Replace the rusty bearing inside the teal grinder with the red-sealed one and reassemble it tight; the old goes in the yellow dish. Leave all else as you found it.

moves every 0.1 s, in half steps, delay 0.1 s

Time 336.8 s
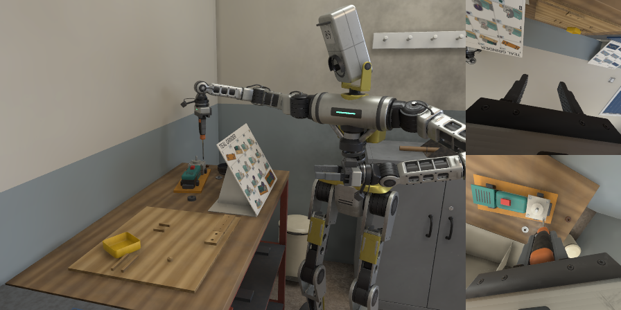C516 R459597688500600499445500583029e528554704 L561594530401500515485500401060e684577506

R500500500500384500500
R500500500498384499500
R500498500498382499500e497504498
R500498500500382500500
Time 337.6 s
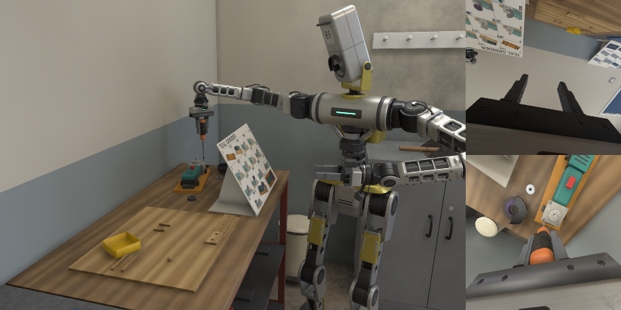C516 R459597689501600499421501439029e528554704 L561594530401500515485500401060e684577506

R500510500500430500500
R500516500500482500500
R500512500500544500500
R500506500500592500500e503508502
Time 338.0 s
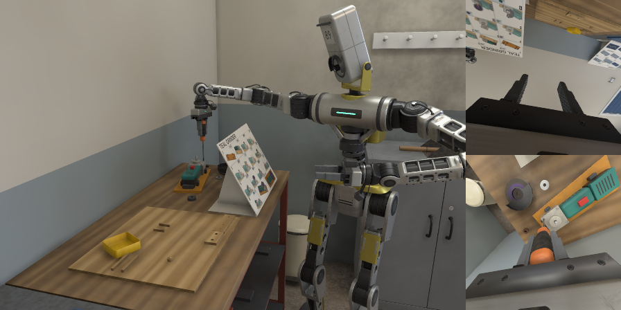C516 R459599689501600500440501420029e528554704 L562594530401500515485500401060e684577506

R500506500500614500500
R500506500498620499500
R500506500498620499500
R498506499500620500500e502504501
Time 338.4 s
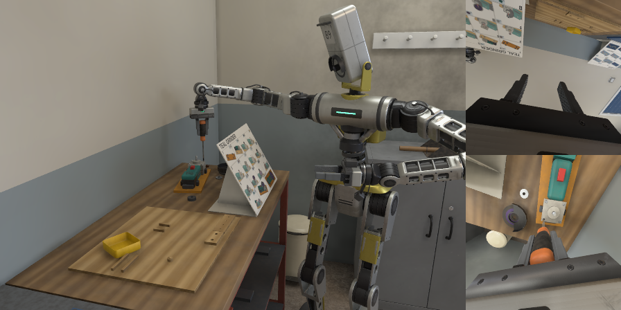C516 R459599689500600499400500493029e528554704 L562594530401500515485500401060e684577506

R498506499500620500500
R498506499498620499500
R500506500498618499500e503500502
R500506500500618500500
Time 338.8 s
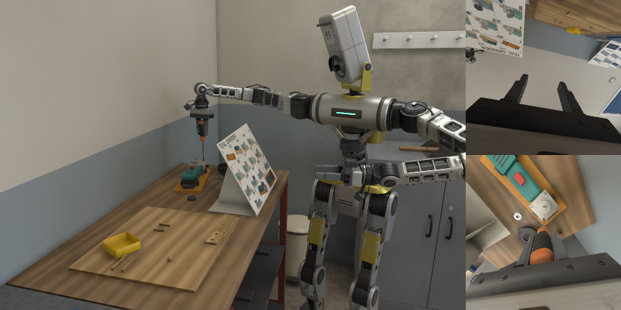C516 R459599689500600499430501572029e528555704 L562594530401500515485500401060e684577506

R498506499500620500500
R498506499500620500500e502504501
R498506499500620500500
R498506499500620500500
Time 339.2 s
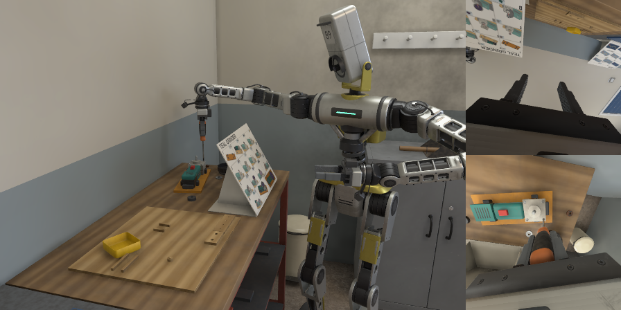C516 R459599689499600500511500599029e529555704 L562594530401500515485500401060e684577506

R498506499500620500500e500502500
R500506500500618500500
R500506500500618500500
R500506500500620500500e500504500
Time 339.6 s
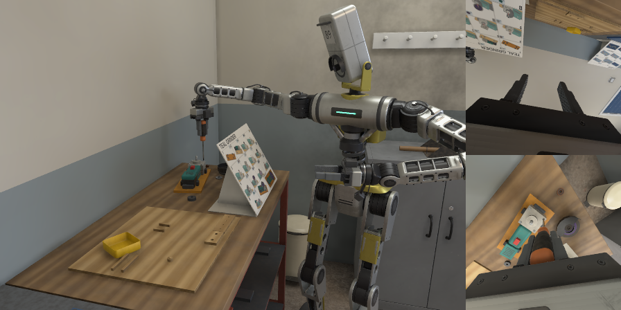C516 R459599689499600501576500565029e529555704 L561594530401500515485500401060e684577506

R498506499500620500500
R498506499500620500500
R500506500500620500500
R500508500500612500500e500506500
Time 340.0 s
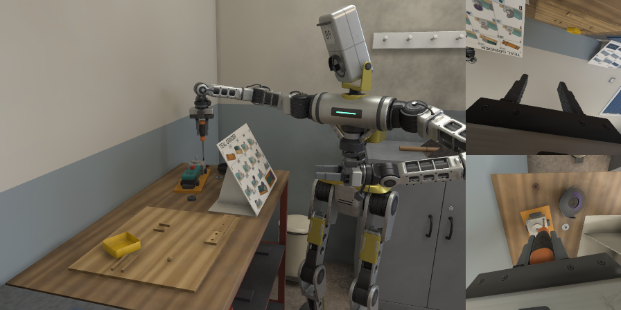C516 R459599689500600502596501472029e528554704 L562594530401500515485501401060e684577506

R499506502498570499500e498508499
R497506501498526499500
hold
hold
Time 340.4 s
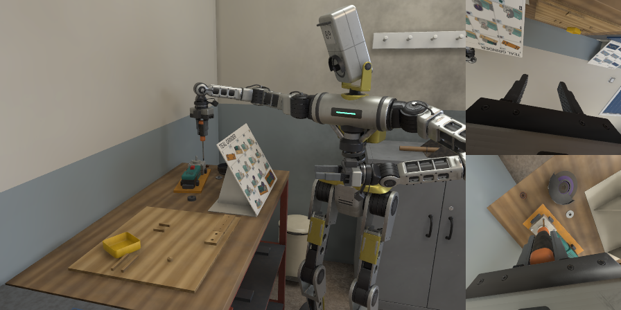C516 R459599689501600501583500444029e528555704 L562594530401500515485500401060e684577506

R500498500
R500488500500494500500
R500488500500452500500
R500494500499408502500
R500498500499388502500e505502503
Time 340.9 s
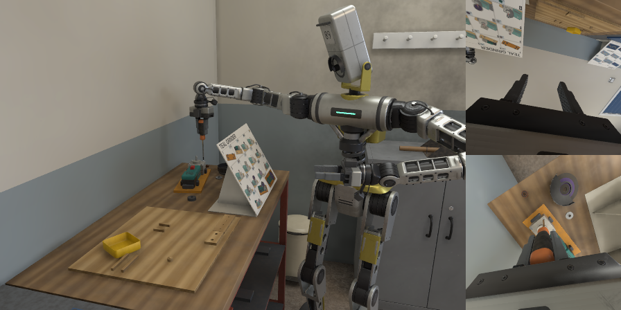C516 R459598689501600501590500457029e528554704 L561594530401500515485500401060e684577506

R500500500500384500500
R498500499500382500500
R498500499500382500500e500502500
R500498500500384500500
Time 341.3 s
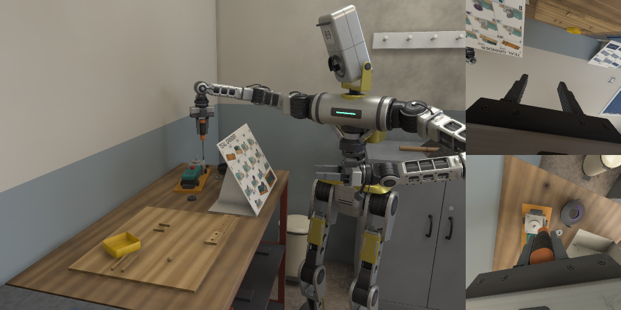C516 R458597689499600500587500549029e528554704 L561594530401500515485500401060e684577506

R501500498500384500500
R500500500499382502500e503502502
R500500500500382500500
R500500500500382500500
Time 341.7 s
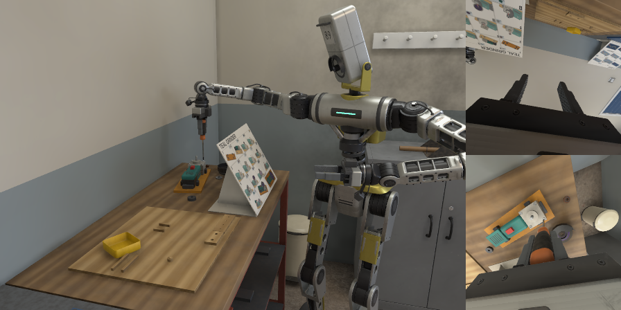C516 R458597689499600499518501598029e529554704 L561594530401500515485500401060e684577506

R501500498500382500500e500500500
R500498500500384500500
R500498500500382500500e498502499
R500500500500382500500
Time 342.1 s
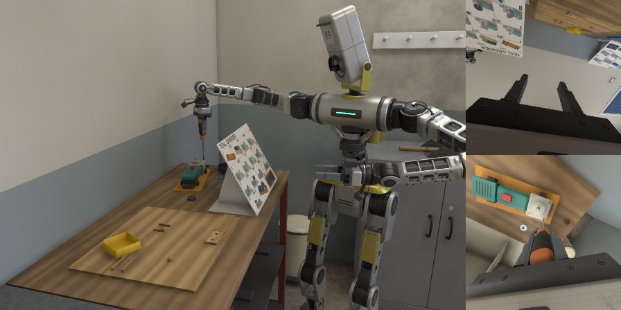C516 R458597689500600499436501577029e528554704 L561594530401500515485500401060e684577506

R500500500500382500500e498504499
R500500500500384500500
R500500500500384500500
R500500500498382499500e497502498
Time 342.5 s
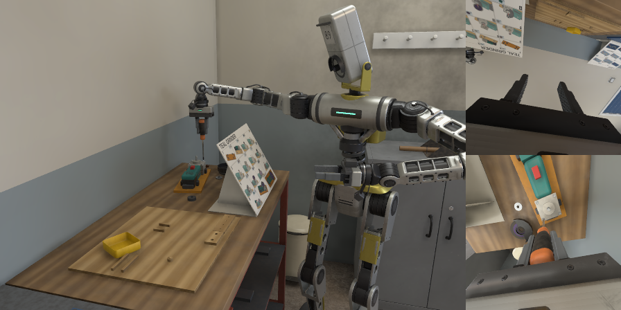C516 R459598689501600499400501501029e528554704 L561594530401500515485500401060e684577506

R502498501498382499500
R500500500500382500500
R500500500500390500500e498502499
R500508500500432500500
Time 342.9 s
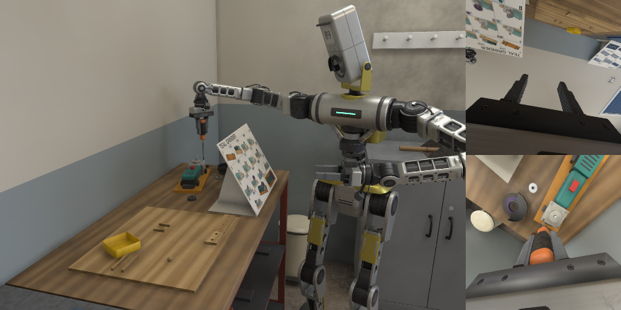C516 R459597689501600500435501424029e527555704 L561594530401500515485500401060e684577506

R500516500500484500500
R502514501500544500500
R500508500500592500500
R500506500500614500500e503502502
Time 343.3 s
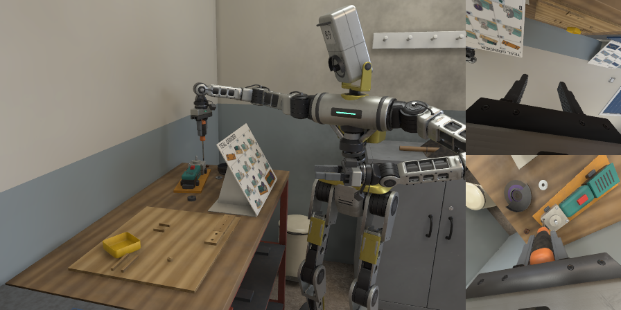C516 R459599689501600500440501420029e528555704 L562594530401500515485500401060e684577506

R500506500500618500500
R500506500500620500500
R498506499498620499500e502504501
R498506499498620499500
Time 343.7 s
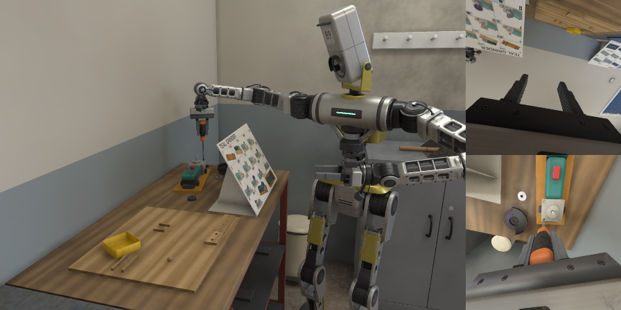C516 R459599689500600499400500504029e528555704 L562594530401500515485501401060e684577506

R498506499500618500500
R500508500500618500500e505504503
R498508499498620499500
R498508499498620499500
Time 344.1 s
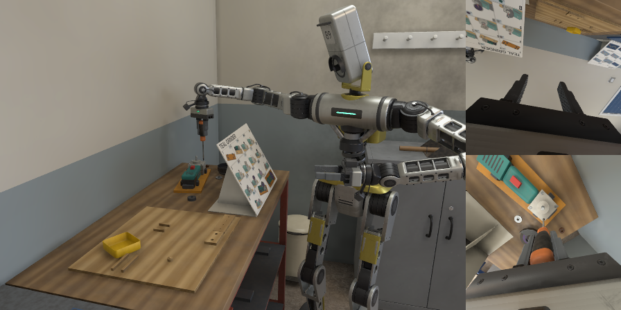C516 R459599689499600499439500579029e529555704 L562594530401500515485500401060e684577506

R498508499500618500500
R498508499500618500500e502504501
R498508499498620499500e500506500
R498508499498620499500e498500499
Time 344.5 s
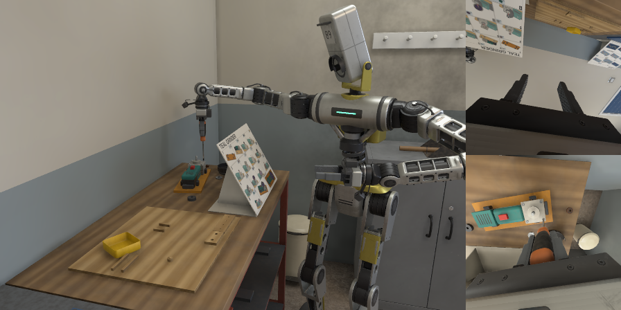C516 R459599689499600500521500598029e529555704 L562594530401500515485501401060e684577506

R498508499500620500500
R498508499500618500500e500502500
R498508499500618500500e500506500
R498508499500620500500e498502499
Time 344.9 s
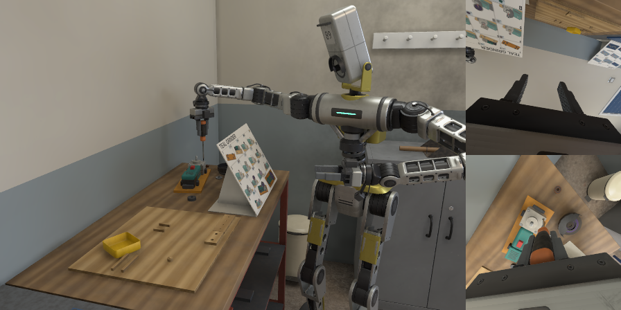C516 R459599689499600501583500556029e529554704 L562594530401500515485500401060e684577506

R500508500500620500500
R500508500500620500500
R500508500500612500500e500504500
R497508501500570500500
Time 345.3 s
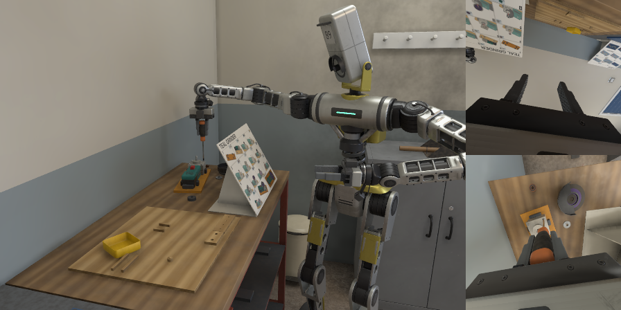C516 R459599689500600502592501462029e528554704 L562594530401500515485501401060e684577506

R497508501498526499500
hold
hold
R500498500
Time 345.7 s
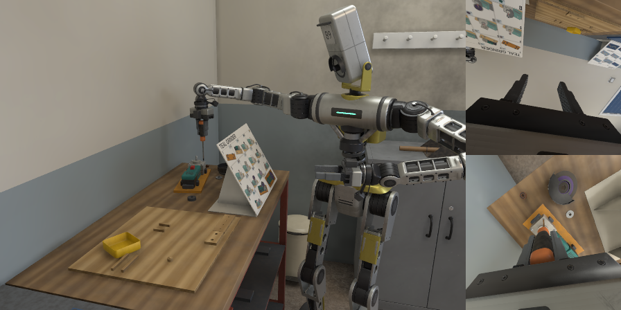C516 R459599689501600501583500444029e528554704 L562594530401500515485500401060e684577506

R500488500500492500500
R500488500500452500500
R500494500499408502500
R498498499499388502500e503502502
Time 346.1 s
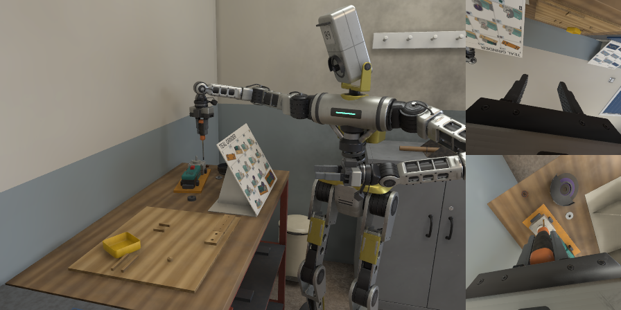C516 R459598689501600501590500457029e528554704 L561594530401500515485500401060e684577506

R498500499500384500500
R498500499500382500500
R500498500500382500500e502502501
R502498501500384500500
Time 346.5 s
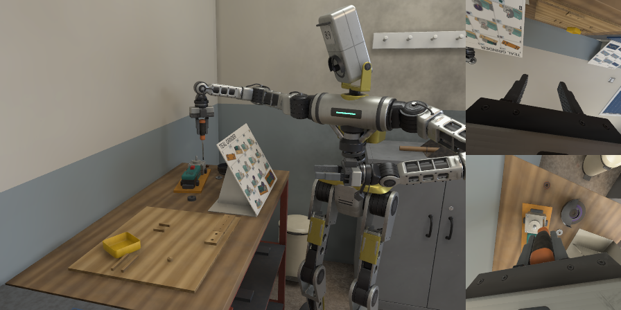C516 R458598689499600500592500540029e528554704 L561594530401500515485500401060e684577506

R501500498500384500500
R500500500500382500500e500500500
R500500500499382502500
R500500500499382502500e497506501
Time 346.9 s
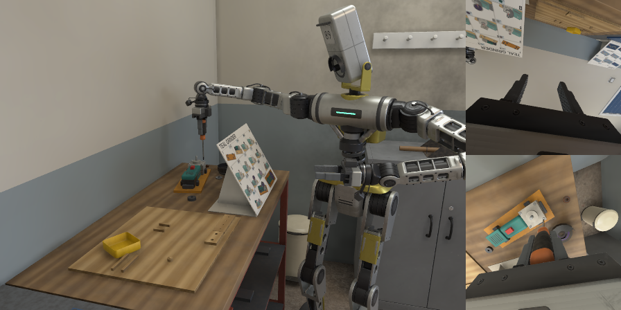C516 R459597689499600500529500596029e528554704 L561594530401500515485501401060e684577506

R500500500500382500500
R501500498500384500500
R501500498500384500500e498502499
R500498500500382500500
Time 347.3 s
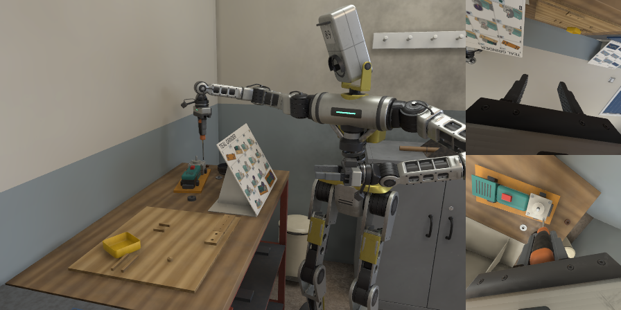C516 R459598689500600499445501584029e528554704 L561594530401500515485500401060e684577506

R500500500500382500500
R500500500500382500500e498502499
R500500500500382500500
R500500500500384500500
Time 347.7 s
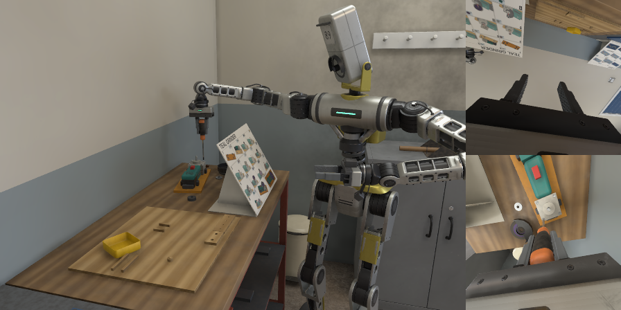C516 R459598688501600499400501500029e528554704 L561594530401500515485500401060e684577506

R500498500500384500500e498502499
R502498501500382500500
R500502500500390500500
R500510500500432500500
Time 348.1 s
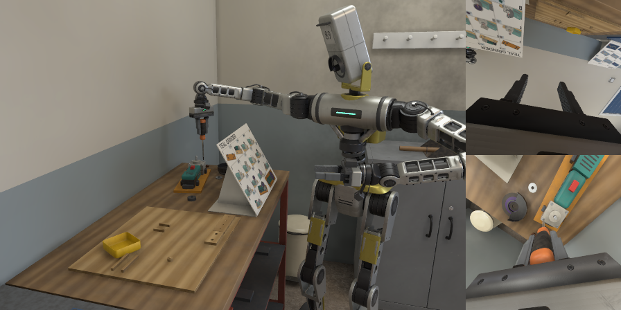C516 R459598689501600500435500424029e528554704 L561594530401500515485500401060e684577506

R500516500500482500500
R500512500500544500500e502504501
R500508500498592499500e502504501
R498506499498614499500e502506501
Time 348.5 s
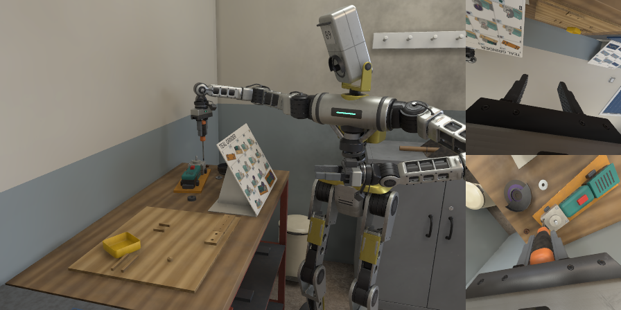C516 R459599689501600500433500426029e528554704 L562594530401500515485501401060e684577506

R500506500498620499500
R498506499500620500500
R498506499500618500500e502500501
R498506499498618499500
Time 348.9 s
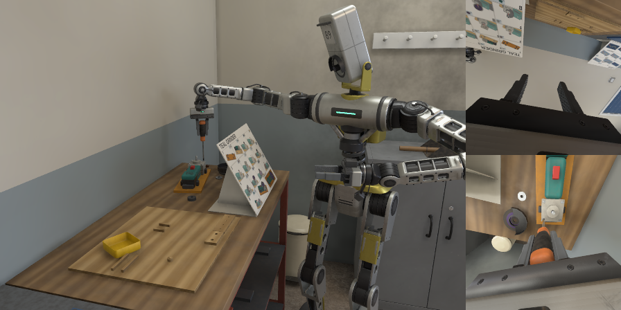C516 R459599689500600499400500504029e528554704 L562594530401500515485501401060e684577506

R498506499498620499500e502504501
R498506499500620500500
R499506497500620500500
R500506500500620500500e503502502
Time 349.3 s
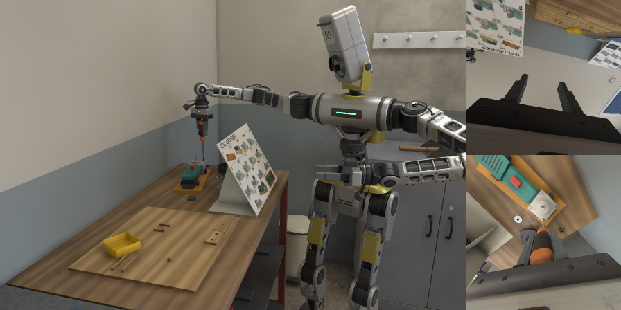C516 R459599689500600499439500579029e529554704 L562594530401500515485500401060e684577506

R498506499498618499500
R498506499498618499500
R499508497500620500500e502502501
R499508497500620500500e502506501
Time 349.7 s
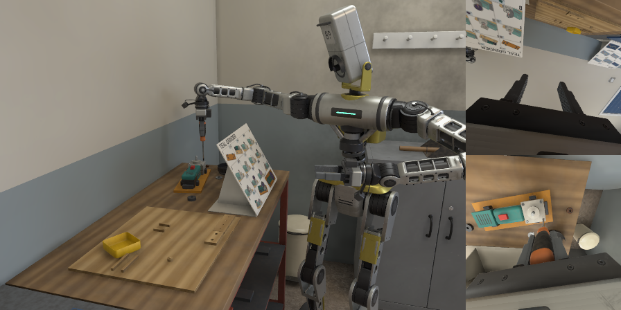C516 R459599689499600500521500598029e529554704 L562594530401500515485500401060e684577506

R498508499500618500500e500504500
R498508499500618500500
R498508499500620500500
R498508499499620502500
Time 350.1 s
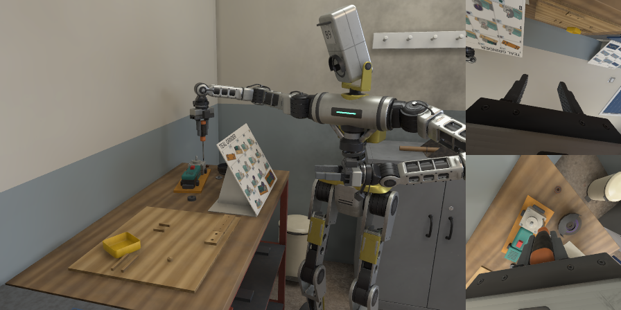C516 R459599689499600501589500546029e528554704 L562594530401500515485501401060e684577506

R500508500499620502500e502502501
R497508501500620500500e498508499
R497508501498612499500
R497508501500570500500
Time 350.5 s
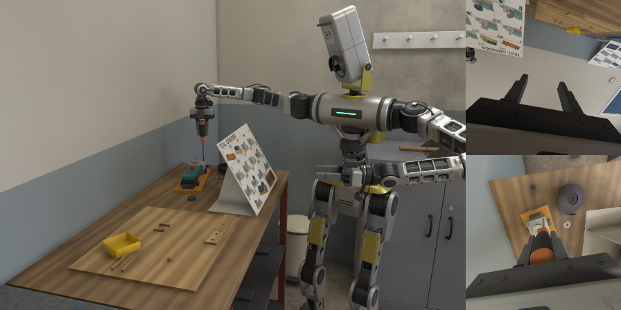C516 R459599689500600502596501472029e528554704 L562594530401500515485501401060e684577506

R500508500500526500500
R498508499500506500500
hold
hold
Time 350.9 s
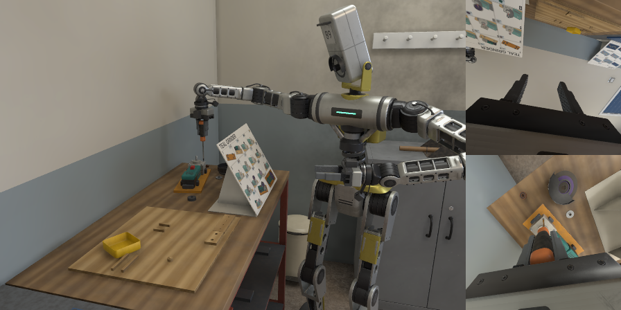C516 R459599689500600501583500444029e528554704 L562594530401500515485501401060e684577506

R499498502
R499488502500492500500
R500488500500452500500
R501494498500408500500e502504501
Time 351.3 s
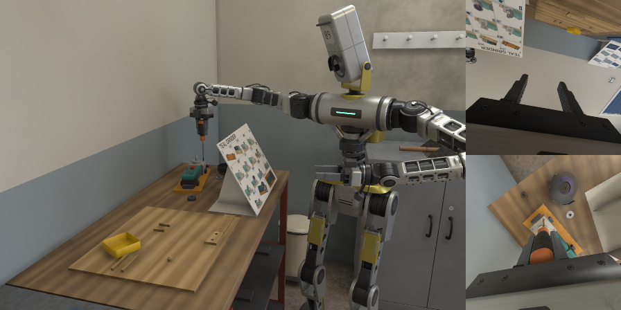C516 R458598689500600501586500449029e528554704 L561594530401500515485500401060e684577506

R500498500500388500500
R498500499500384500500
R500500500500382500500e502498501
R500498500500382500500
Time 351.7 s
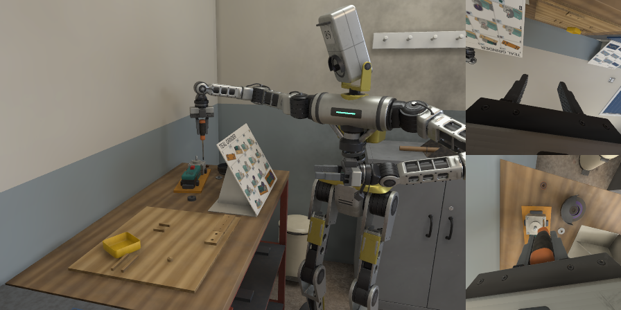C516 R459598689499600501592500539029e528553704 L561594530401500515485500401060e684577506

R500498500498384499500e502506501
R500500500498384499500
R498502499499382502500
R500500500499382502500e502502501
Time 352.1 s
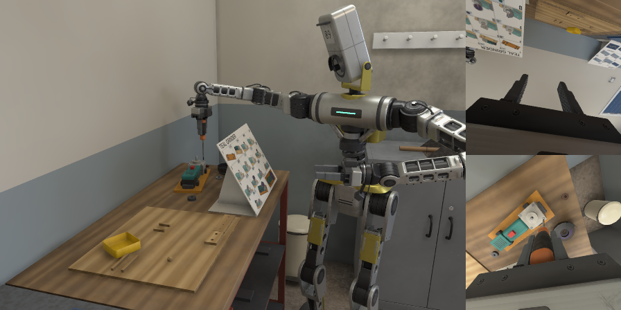C516 R458598689499600500529501596029e529554704 L561594530401500515485500401060e684577506

R501498498500382500500
R500498500500382500500
R500500500500382500500e498502499
R500500500500384500500
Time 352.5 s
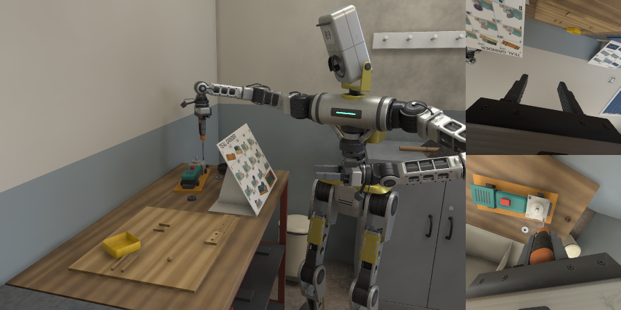C516 R459598689499600499454501589029e529554704 L561594530401500515485500401060e684577506

R501500498500384500500
R501500498500382500500e500504500
R500500500500382500500
R500500500498382499500
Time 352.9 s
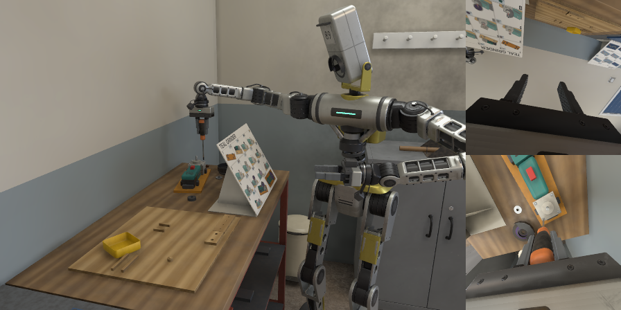C516 R459598688500600499402500522029e528554704 L561594530401500515485500401060e684577506

R500500500500382500500e498502499
R500498500500382500500
R500498500500384500500
R502502501500392500500e502504501
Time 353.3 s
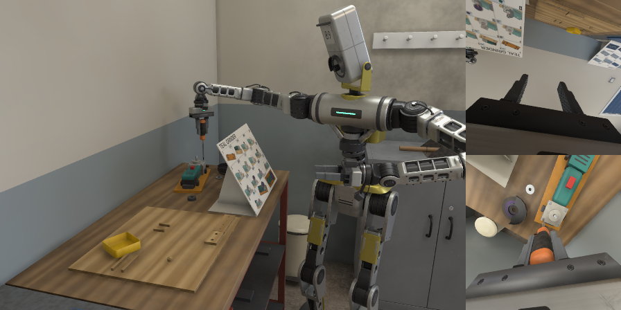C516 R459598688501600500428501431029e528554704 L561594530401500515485500401060e684577506

R502510501500430500500
R499518502500482500500
R500514500500544500500
R500508500500590500500
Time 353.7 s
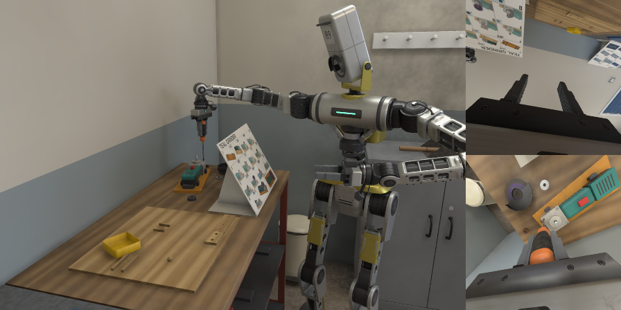C516 R459599689501600500440500420029e528555704 L562594530401500515485500401060e684577506

R500508500498610499500
R498508499498614499500e502504501
R498508499498614499500e502506501
R498508499499614497500e498502499
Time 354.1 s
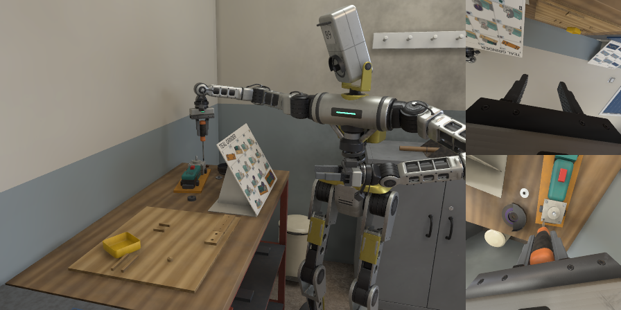C516 R459599689500600499401500489029e528554704 L562594530401500515485501401060e684577506

R498508499498616499500e502500501
R499508497500616500500e503500502
R501508498500616500500e505502503
R498508499498614499500
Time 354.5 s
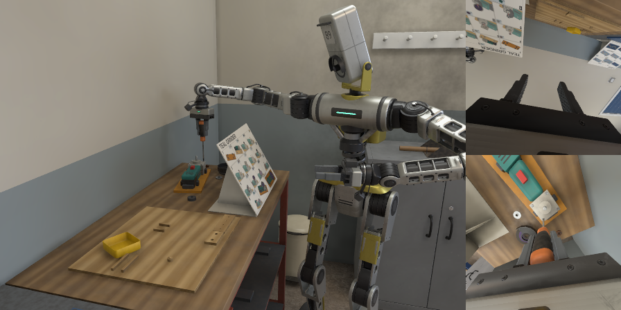C516 R459599689499600500426500567029e529554704 L562594530401500515485500401060e684577506

R498508499498614499500
R498508499498616499500
R498508499498618499500e500502500
R498508499498610499500e500506500
